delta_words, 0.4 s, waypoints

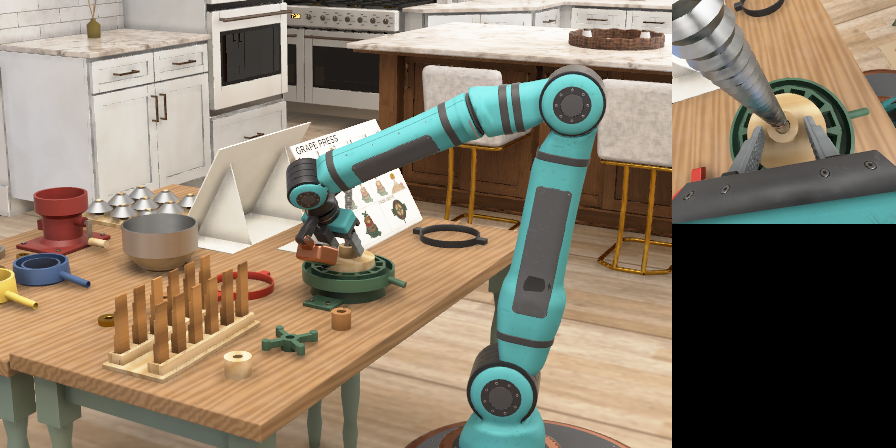R 23 696 2217, 36 77 53, 82 0 -57, 54. Camera 798, 0 28 96, 100 0 0

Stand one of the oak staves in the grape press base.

R left 14 up 66 near 16 tipnear 1
